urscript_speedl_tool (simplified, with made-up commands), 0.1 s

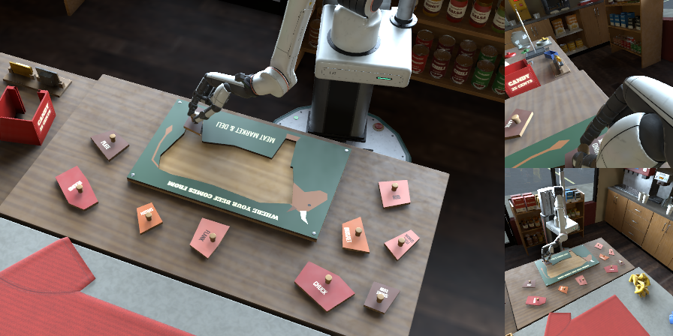R -162 1420 1358, -64 67 -37, -50 0 86, 4, tips 23 47 176, 23 80 178, 9 64 89, -14 61 79, -31 59 72. Base. Camera 1487, 1 78 63, 100 -1 0

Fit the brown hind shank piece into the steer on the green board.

speedl(in_tool([0.001, -0.020, 0.014, 0.10, 0.01, -0.15]), a=5)
rq_move(255)
set_thumb([0.000, 0.000, 0.000])
set_index([0.000, 0.000, 0.000])
set_middle([0.000, 0.000, 0.000])
set_ring([0.000, 0.000, 0.000])
set_little([0.000, 0.000, 0.000])
set_base([0.000, 0.000, 0.00])
